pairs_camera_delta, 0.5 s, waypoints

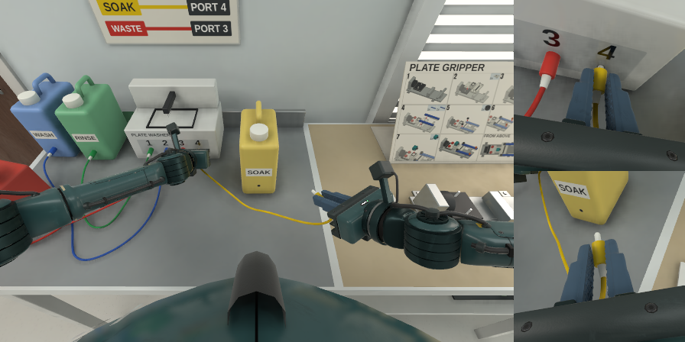R 137 57 517, -47 -17 87, 84 -41 37, 14. L -182 -55 759, 2 -24 97, 100 -2 -3, 14. Base. Head 0 48. Camera 582, 0 -67 -74

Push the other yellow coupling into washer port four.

R: position x=+0 y=+0 z=+1 rotation rx=-0.1 ry=+0.1 rz=+0.2 grip=-14 | L: position x=+0 y=-11 z=+10 rotation rx=+0.3 ry=+0.0 rz=+0.1 grip=-14 | base forward=+0 left=+0 turn_left=+0.0
